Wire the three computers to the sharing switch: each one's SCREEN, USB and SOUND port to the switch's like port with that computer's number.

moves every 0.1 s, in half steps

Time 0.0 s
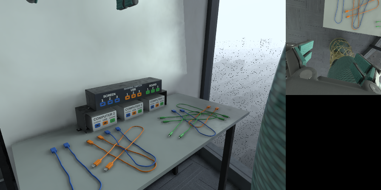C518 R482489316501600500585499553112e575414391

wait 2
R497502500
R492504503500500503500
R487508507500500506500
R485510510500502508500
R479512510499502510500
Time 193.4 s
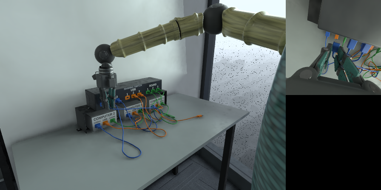C518 R459572441500600500576500565018e575481441

R485504513
R487500510
R490498510
R492500509
hold
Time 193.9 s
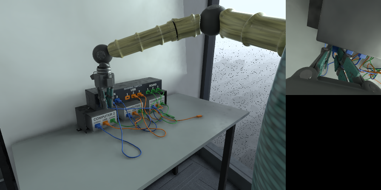C518 R457572444500600499576500565018e572482440

R496500504
hold
hold
R489498514e496510501
R481498523
R483498520
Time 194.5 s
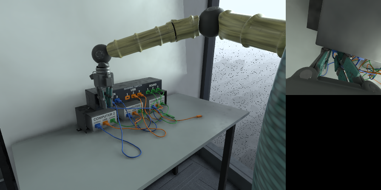C518 R456572445502600498576500565018e571484440

hold
R492500511506500506500
R496500507
R496500504
R496500504
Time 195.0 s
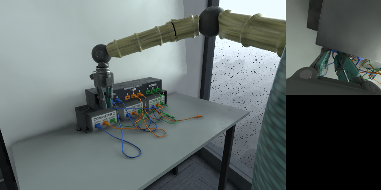C518 R456572445501600499576500565018e571483440

hold
hold
R497500503503500503514
R500496500
R506480494
R515466487e521482504
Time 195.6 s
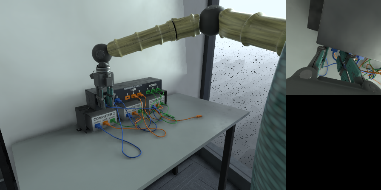C518 R456571444500600500576500565032e573481440

R531460491500508500500
R548466502500520500500
R571480516499532501500
R592492525499542501500e588474521
R607498534499550499500e599478521
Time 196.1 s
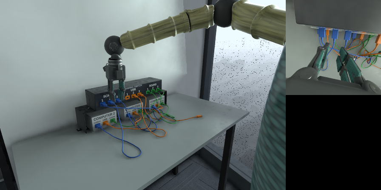C518 R472564446499600501589501546032e589473443

R612500536499554499500e601476517
R614500535499556499500e605476512
R615498533497556500500e606480508
R615500536499556499500e606482503
R617500538499556499500e605484498
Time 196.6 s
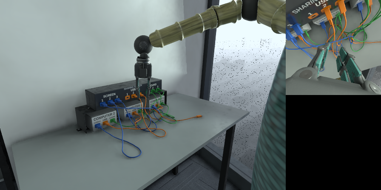C518 R504564456499600500600501494032e618467446

R615498536499556499500e606486494
R615498536499556499500e604488490
R615500536499554499500e604494487
R615502536499554499500e602500484
R614512535499554499500e597506483
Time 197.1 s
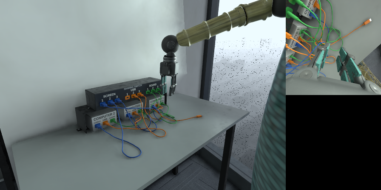C518 R536564465499600500583501444032e648465443

R609528534500554497500e590514484
R598552531500548497500e573526490
R585574530500542500500e559532493
R577586527500538500500e547536498
R571586521500534497500e540538499
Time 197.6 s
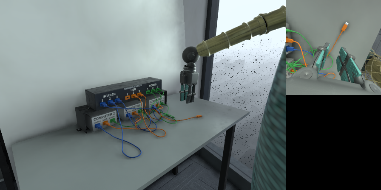C518 R562579473499600500551501414032e668473440

R564580520500530497500e533536501
R555572517500526500500e528532500
R541554512500520500500e524524498
R527538507500514500500
R513518504501508499500
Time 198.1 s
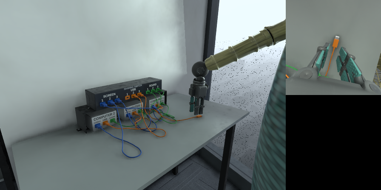C518 R576597477499600499531500405032e675481440

hold
hold
hold
hold
R501514499500494500497
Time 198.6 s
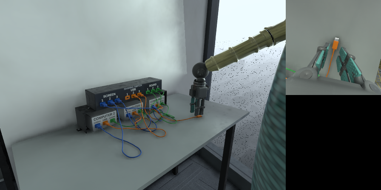C518 R577598478500600500530500405032e675481440

R503530497500490500500
R501534496500492500500
R500528497
R500514500
hold
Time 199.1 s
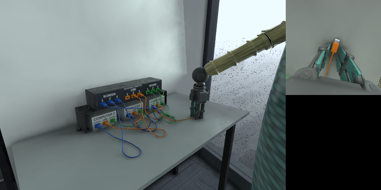C518 R577604477500600500535500406029e673483441

hold
hold
hold
R500506500501500501471
hold
hold
